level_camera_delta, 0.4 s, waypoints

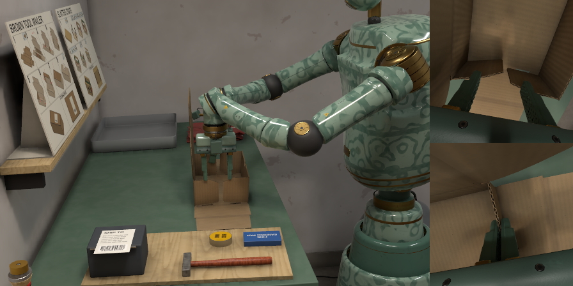R -38 582 1822, -26 97 3, -3 -4 100, 3. L -20 552 1571, 0 100 -1, 100 0 2, 58. Base. Camera 641, -1 28 96, 100 5 0

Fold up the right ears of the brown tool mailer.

R500504500501500499501 L503514509501499500501 B500500500
